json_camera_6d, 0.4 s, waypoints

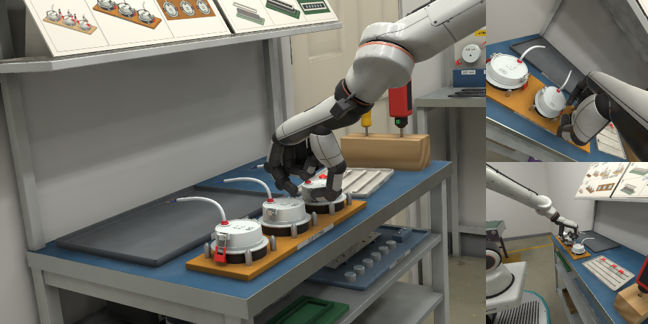R 108 63 1139, 5 93 36, -80 -18 58, 12, tips 24 43 155, 24 91 157, 9 61 105, -14 57 94, -30 55 85. Base. Camera 372, -9 -97 -22
{"arm": {"position": [0.108, 0.063, 1.139], "rotation": [-0.602, 0.320, -0.731, -0.797, -0.182, 0.577], "gripper": 0.012, "thumb": [0.024, 0.043, 0.155], "index": [0.024, 0.091, 0.157], "middle": [0.009, 0.061, 0.105], "ring": [-0.014, 0.057, 0.094], "little": [-0.030, 0.055, 0.085]}, "base": [0.000, 0.000, 0.000]}

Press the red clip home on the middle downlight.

{"arm": {"position": [0.108, 0.068, 1.140], "rotation": [-0.602, 0.318, -0.732, -0.796, -0.179, 0.578], "gripper": 0.012, "thumb": [0.024, 0.043, 0.155], "index": [0.024, 0.090, 0.157], "middle": [0.009, 0.062, 0.105], "ring": [-0.015, 0.057, 0.093], "little": [-0.030, 0.055, 0.085]}, "base": [0.000, 0.000, 0.000]}
